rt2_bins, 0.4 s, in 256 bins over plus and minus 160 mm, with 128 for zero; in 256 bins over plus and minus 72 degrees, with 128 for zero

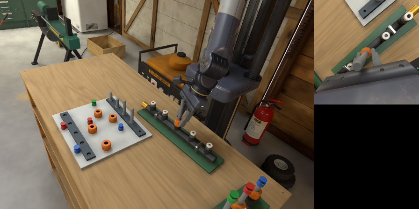R 470 202 75, 32 -12 -94, -35 -94 0, 29. Base. Camera 928 588 577, -53 -60 -60, -79 60 10

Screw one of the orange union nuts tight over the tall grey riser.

0 131 130 128 128 128 43 254 128 128 128
